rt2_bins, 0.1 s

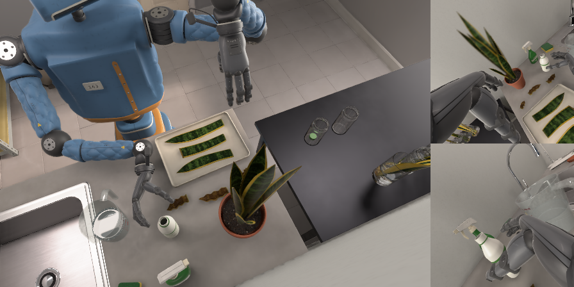R 640 93 271, 84 51 -21, 52 -85 -1, 86, tips 17 -4 124, 28 98 124, 6 99 125, -17 99 121. L 424 384 542, 0 0 -100, -100 0 0, 96, tips 17 13 122, 29 -106 123, 6 -107 125, -18 -107 121. Camera 893 224 1134, -45 11 -89, 27 96 -1

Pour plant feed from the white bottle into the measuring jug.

0 128 128 125 128 128 128 25 128 128 128 128 128 128 128 128 128 128 128 128 128 128 128 128 128 128 0 128 128 128 128 128 128 128 128 128 128 128 128
